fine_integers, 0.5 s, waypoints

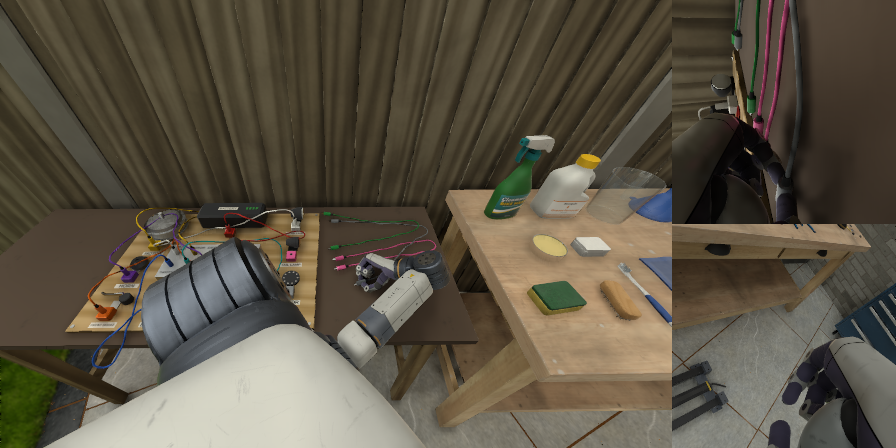R 392 -471 1092, 0 0 -100, 100 0 0, 6, tips 18 32 106, 18 62 108, 7 44 74, -10 40 66, -22 39 59. L 374 398 805, -72 17 -68, -23 -97 0, 2, tips 18 -35 107, 18 -58 108, 7 -46 62, -10 -44 55, -22 -42 51. Base. Head 58 43. Camera 93 70 1448, 38 62 -69, 85 -52 0
39215,-47086,109173,-22218,-22194,79,647,1809,3152,10620,1824,6242,10785,659,4354,7387,-980,4029,6599,-2152,3949,5940,37350,39838,80451,-27762,3171,12215,208,1774,-3469,10655,1824,-5804,10820,653,-4551,6210,-1041,-4383,5548,-2213,-4227,5069,0,0,0,10195,7592

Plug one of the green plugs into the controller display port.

39210,-47085,109175,-22219,-22192,80,672,1796,3134,10630,1822,6199,10742,659,4393,7362,-981,4024,6562,-2151,3946,5920,37346,39849,80470,-27765,3173,12208,1117,1762,-2862,10722,1711,-6491,10759,653,-4401,6711,-1041,-4233,5898,-2163,-4077,5319,4,-3,2,10177,7593
